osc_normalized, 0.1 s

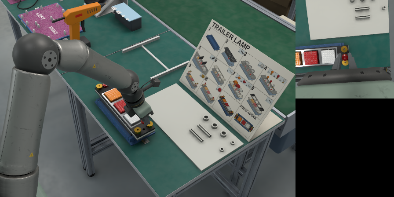R 549 164 117, 30 -1 -96, -2 -100 0, 19. Base. Camera 38 -549 1089, 42 57 -70, 81 -59 1

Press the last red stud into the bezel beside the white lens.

[0.000, 0.000, -0.062, 0.000, 0.000, 0.000, 1.00, 0.000, 0.000, 0.000]
